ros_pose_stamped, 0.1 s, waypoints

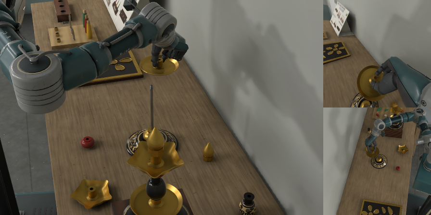R 493 -129 255, -24 25 -94, 71 71 1, 7, tips 17 31 124, 16 60 125, 6 45 63, -10 43 56, -22 42 51. Base. Camera 402 -1246 888, 7 81 -58, 100 -8 0
pose: {position: {x: 0.4930, y: -0.1293, z: 0.2551}, orientation: {x: -0.378, y: -0.910, z: -0.070, w: 0.158}}
gripper: {position: 0.0069}
thumb: {thumb_x: 0.0167, thumb_y: 0.0306, thumb_z: 0.1240}
index: {index_x: 0.0162, index_y: 0.0598, index_z: 0.1251}
middle: {middle_x: 0.0064, middle_y: 0.0451, middle_z: 0.0630}
ring: {ring_x: -0.0101, ring_y: 0.0430, ring_z: 0.0557}
little: {little_x: -0.0220, little_y: 0.0421, little_z: 0.0505}
base: {forward: 0.0000, left: 0.0000, turn_left: 0.000}

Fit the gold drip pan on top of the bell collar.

pose: {position: {x: 0.4930, y: -0.1297, z: 0.2548}, orientation: {x: -0.380, y: -0.908, z: -0.068, w: 0.160}}
gripper: {position: 0.0000}
thumb: {thumb_x: 0.0180, thumb_y: 0.0466, thumb_z: 0.1190}
index: {index_x: 0.0185, index_y: 0.0441, index_z: 0.1191}
middle: {middle_x: 0.0063, middle_y: 0.0451, middle_z: 0.0629}
ring: {ring_x: -0.0102, ring_y: 0.0433, ring_z: 0.0556}
little: {little_x: -0.0210, little_y: 0.0403, little_z: 0.0520}
base: {forward: -0.0001, left: 0.0004, turn_left: 0.000}
